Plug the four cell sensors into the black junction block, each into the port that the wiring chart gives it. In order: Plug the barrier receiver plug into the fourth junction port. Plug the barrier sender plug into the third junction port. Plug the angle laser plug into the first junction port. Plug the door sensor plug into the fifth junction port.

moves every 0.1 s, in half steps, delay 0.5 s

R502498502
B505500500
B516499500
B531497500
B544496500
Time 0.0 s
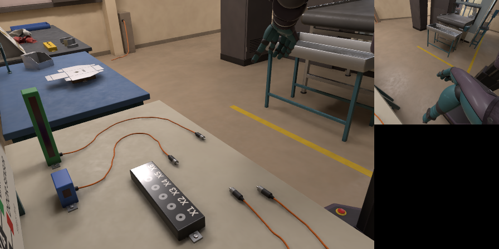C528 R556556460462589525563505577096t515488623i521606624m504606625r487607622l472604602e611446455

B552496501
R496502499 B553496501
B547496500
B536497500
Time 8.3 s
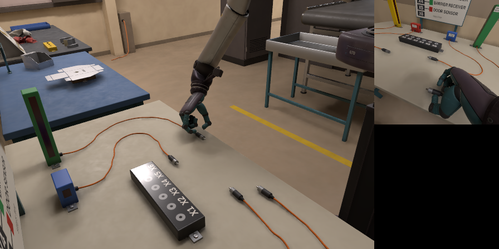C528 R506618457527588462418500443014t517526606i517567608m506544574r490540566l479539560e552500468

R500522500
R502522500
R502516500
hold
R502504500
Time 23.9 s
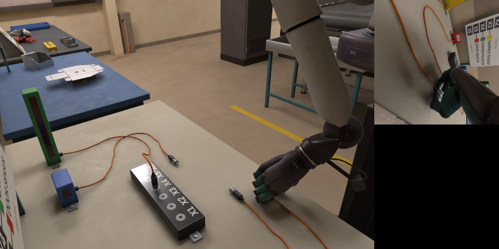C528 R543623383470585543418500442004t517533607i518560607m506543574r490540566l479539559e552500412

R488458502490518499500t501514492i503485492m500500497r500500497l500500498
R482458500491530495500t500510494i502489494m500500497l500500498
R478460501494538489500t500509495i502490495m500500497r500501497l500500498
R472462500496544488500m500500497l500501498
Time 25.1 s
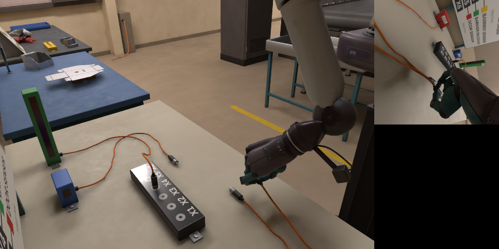C528 R536610384493589545402502479002t518534606i518559608m506544563r490541557l478541552e552490419

R462482503485542522500
R462484503483540522500
R462486501483538524500
R462488501483538524500
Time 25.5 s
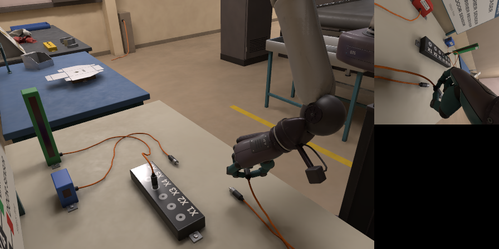C528 R530606383500591541400496507003t518534606i518559608m506545563r490543556l478541551e551491420

R462488501481536527500
R462490503482536529500
R464490503482534529500
R464492501482534529500
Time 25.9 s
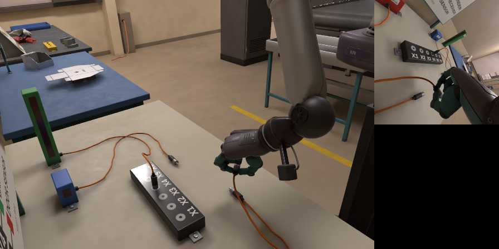C528 R523603383497595532406486532002t517534606i518558608m506545563r490543556l478541551e551492420

R464494501480532531500
R462496501478532533500e496526497
R462496501478530533500
R464498501478528533500
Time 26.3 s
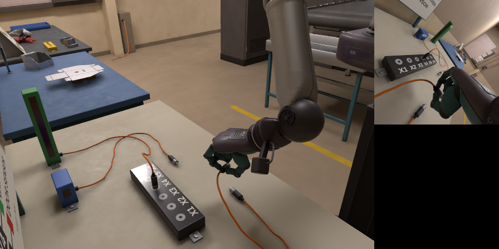C528 R517602383489596525417478551002t517534606i518558608m506545563r490543556l478541551e551494419

R464498501479526535500
R464500499479524537500
R464502499477522537500
R463502497477520537500
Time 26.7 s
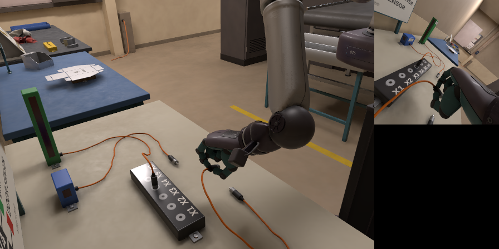C528 R508601382474595516436471571002t517534606i518558608m506545563r490543556l478541551e550498418

R466504499475518538500
R466506499475516540500
R466506499475516540500
R465508497473514540500
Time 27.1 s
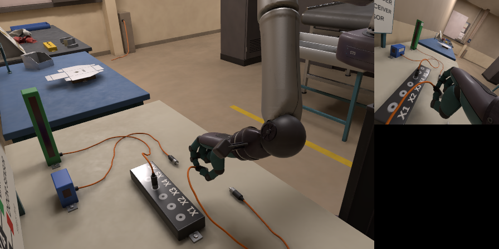C528 R501601382456590509455469584003t517534606i518558608m506545563r490543556l478541551e550502416

R465508495473512540500t501508496i502490493
R465512495471510538500
R465514495471510536500
R465514497470510534500
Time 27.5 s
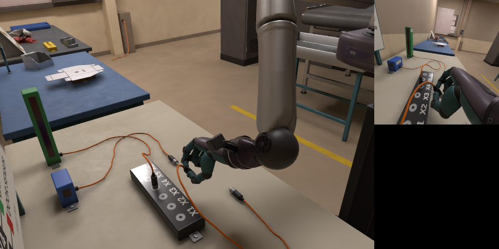C528 R494601381438578503471474592003t517534606i518558608m506545563r490543556l478541551e550507414

R467514494474510530500
R471512494479510521500
R477508495484508514500
R488506498
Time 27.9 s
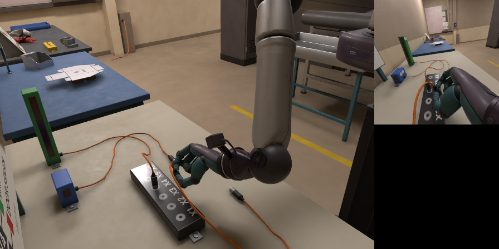C528 R487602379421562497484484597003t517534606i518558608m506545563r490543556l478541551e550514412

R494502501
hold
hold
hold
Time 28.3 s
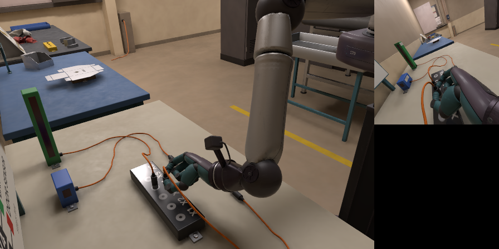C528 R481604378412548494491496599003t517534606i518558608m506545563r490543556l478541551e551520410

hold
hold
hold
hold
R499500504502500498500
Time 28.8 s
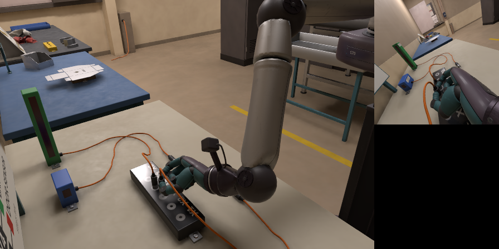C528 R479605378411545494493499600003t517534606i518558608m506545563r490543556l478541551e551522409

R499502504504500497500
R499506504
R500508502
R500510502
R502508502500500498500
R502506502501502490500
R502504502503502477500
R502504502504502469500
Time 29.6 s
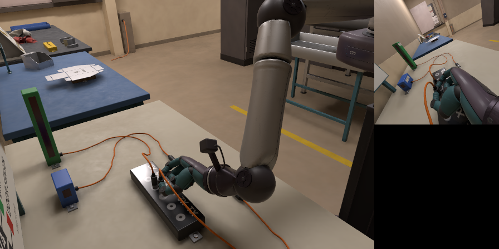C528 R479606378411546494493498600003t517534606i518558608m506545563r490543556l478541551e551522409

R502504502504500467500t500509496i502489493
R502504500504500467500t500512495i503487492
R502506500504500467500t500514493i503485490
R504508499505500477500t500517491i503484489
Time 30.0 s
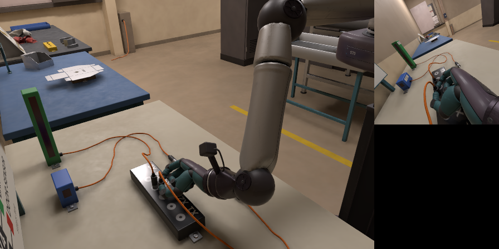C528 R479608378412548495493498600003t518534606i518558607m506545563r490543556l478541551e552523409

R504512499504500487500t500519490i504482488
R506516499505500495500t500521488i503481486
R506518499
R506520499504500499500
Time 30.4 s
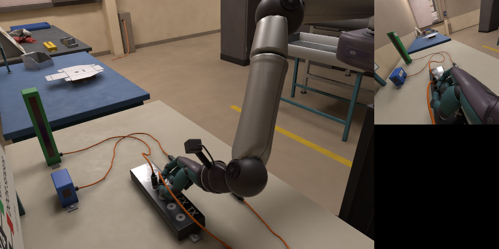C528 R479608378422563497493496600003t519533606i518558607m506545563r490543556l478541551e551521411

R506522499
R506522499
R506520499
hold
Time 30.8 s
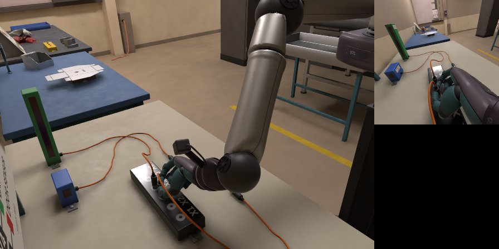C528 R479609378429570499493494600003t520533606i519558607m506545563r490543556l478541551e551521411

hold
hold
R504508501498500498500t500521487i503481488
R504502501494500497500
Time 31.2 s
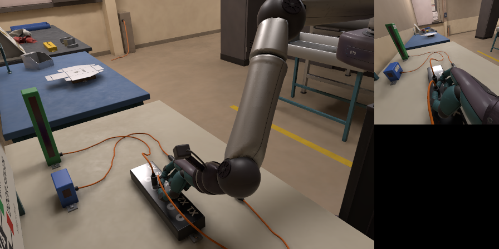C528 R479611378428570501493492599003t520534606i519558606m506545563r490543556l478541551e551523410

R504496501492500497500
R502494502492500499500
R502492502
Rt500519488i503482488l500501500
R502492502498500500500t499516491i502485491m500501499
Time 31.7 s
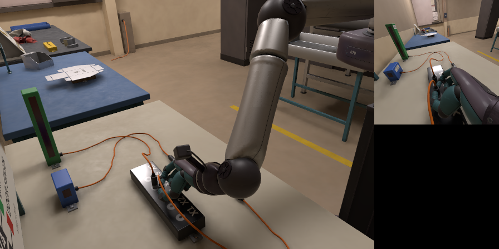C528 R479611378428570501493492599003t521534606i519558606m506545563r490543556l478541551e551523410

Rt500518489i503483489
Rt500520487i503481487
Ri503480486
hold
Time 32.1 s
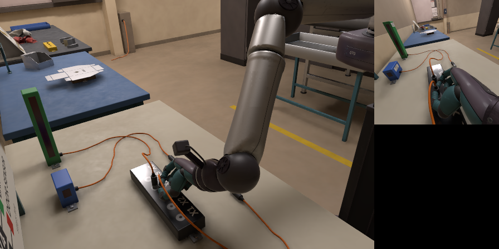C528 R479611378429571498493496600002t520534606i519558607m506545563r490543556l478541551e551521412

R502496502t501516491i503484490
R502498502t500506497i501494497
R502500502t500499500i500501500
Rt500497500i500503500
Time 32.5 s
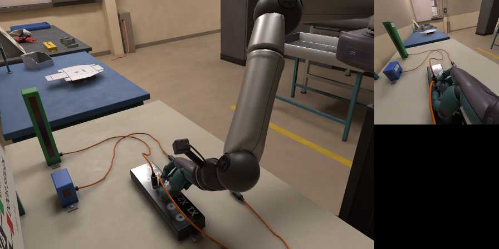C528 R479610378429571497493497600003t519534607i519559608m506546562r490543556l478542551e550520412

R503498504t501495500i500505500
R509486505t499491500i499509499m500499505r500498504l501498503e496496513
R513474508t499494500i499507500m500499506r500499503l501497504e494480517
R518466512500498500500t498498500i499504500m500498508r500498507l500499503
R517466518500494500500i499500500m500499507r500499504l500499502
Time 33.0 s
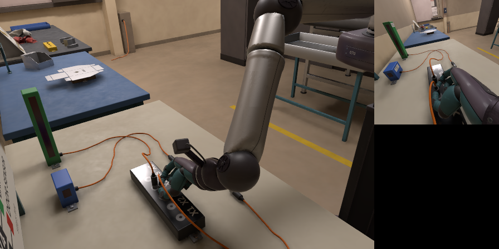C528 R479610378429570497493497600004t519533607i519560608m506546562r490543556l478542551e550521412

R515468524502486502500r500500504l500500502
R512472531503478504500m500500503r500500502
R511476537503468506500m500500502r500500502l501500502
R510480541501460510500r500500502
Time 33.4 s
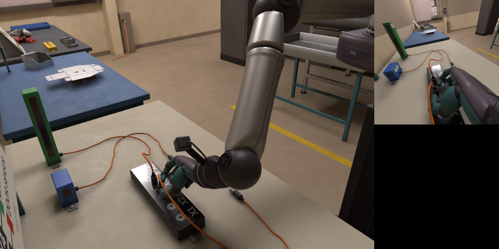C528 R481608379429571497493497600016t518525607i518568608m506544567r490542559l478540554e550518414

R510484545502454512500r500500502l500500502
R508488545502454514500r500499501l500500502
R506492546502454516500r500499501e499468555
R504494546502454518500e500478557
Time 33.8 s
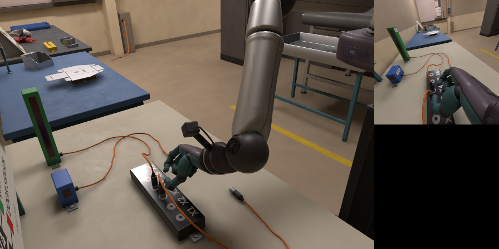C528 R483602382429570492484496599014t517526607i517568608m506543573r490541564l478540556e548509421

R504496546502454518500
R504498546504454518500
R502500546504454516500
R500500544506454515500
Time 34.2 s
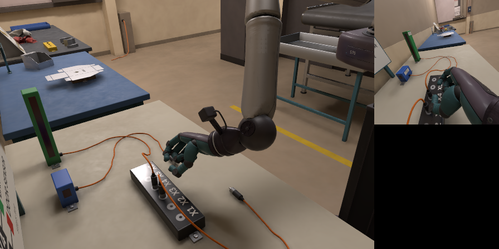C528 R484600388428566476462493592014t517526607i517568608m506543574r490541566l478540558e547502429

R498500547506454511500
R498502545507452509500
R498504545509452505500
R498504543512452502500
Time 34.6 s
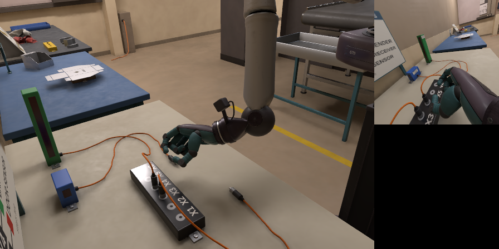C528 R485599395431559458440486579014t517526607i517568608m506543574r490540566l478540559e548499438

R498504543516454498500
R495506541519454493500
R493506541521456491500
R493508539521458489500
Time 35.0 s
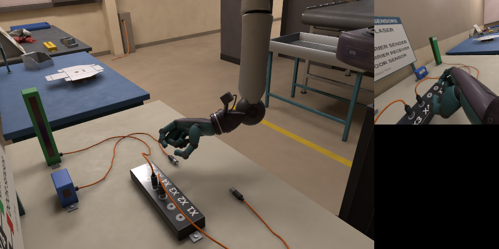C528 R484599403443556440420478556014t517526607i517568608m506543574r490540566l478540559e549497449

R495510537523458489500
R495512537522458487500
R495512535522458487500
R495516535522458487500
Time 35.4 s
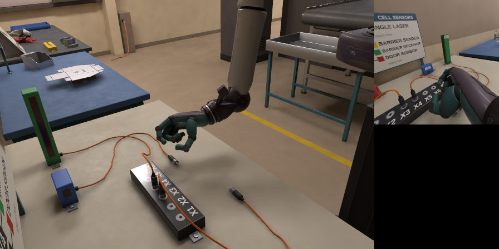C528 R484601409462563432408475529014t517526607i517568608m506543574r490540566l478540559e550494456

R494518531523458489500
R496522529523458489500
R497526525523456489500
R497528521521456489500
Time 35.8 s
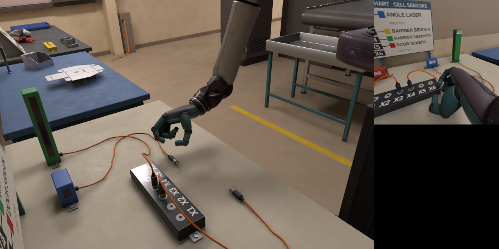C528 R484603416484574434402480502014t517526607i517568608m506543574r490540566l478540559e552492460

R498532514519458489500
R499532510515462490500
R503530504511470492500
R504524501505480495500
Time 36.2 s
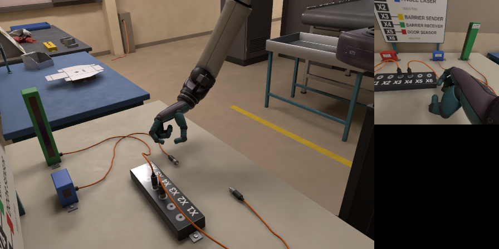C528 R483607422504582443404488476014t517526607i517568608m506543574r490540566l478540559e550494456

R504514499504488499500
R502506500
hold
R502500500500500500500
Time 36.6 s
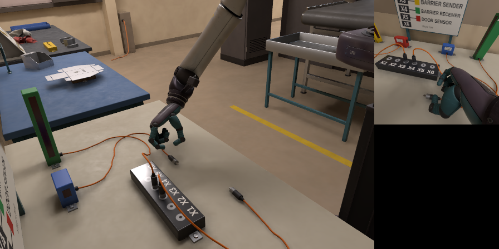C528 R483613425522587455412498452014t517526607i517568608m506543574r490540566l478540559e548503450

R502500500
hold
hold
hold
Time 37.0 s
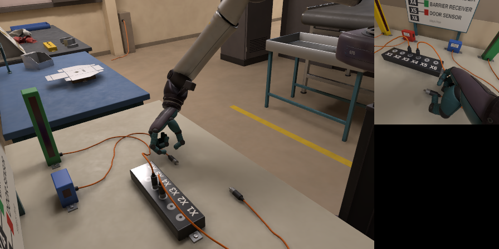C528 R483616425526587459416500446014t517526607i517568608m506543574r490540566l478540559e547506449

hold
R502498498
R503496496
hold
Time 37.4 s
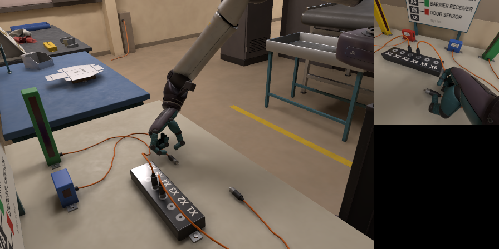C528 R483616425527587459416500446014t517526607i517568608m506543574r490540566l478540559e547506449

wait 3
R502508500
R502518500498500500500
R504528497498498500500
R502530498
R504530497
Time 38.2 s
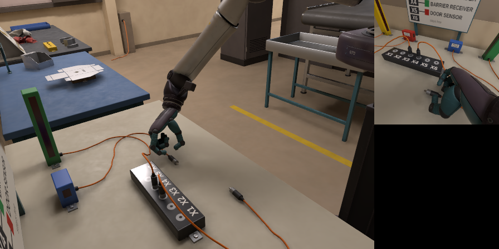C528 R483616425527587459416500446014t517526607i517568608m506543574r490540566l478540559e547506449

R502524498
R504518497
hold
R502504500
